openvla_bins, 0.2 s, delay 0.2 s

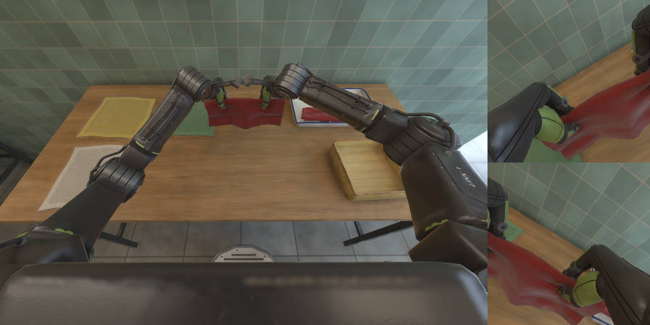R 73 -218 648, -14 38 92, 1 -92 38, 1, tips 16 32 125, 24 50 126, 7 46 125, -10 43 56, -22 41 51. L -77 -217 656, 16 37 91, 0 93 -38, 0, tips 16 -35 125, 25 -50 125, 6 -46 124, -10 -43 56, -22 -42 51. Base. Head 0 57. Camera 585, 0 -54 -84

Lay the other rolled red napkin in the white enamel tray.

128 128 128 128 128 128 0 128 128 128 128 128 128 128 128 128 128 128 128 128 128 128 128 128 128 128 128 128 0 128 128 128 128 128 128 128 128 128 128 128 128 128 128 128 129 121 128 128 128
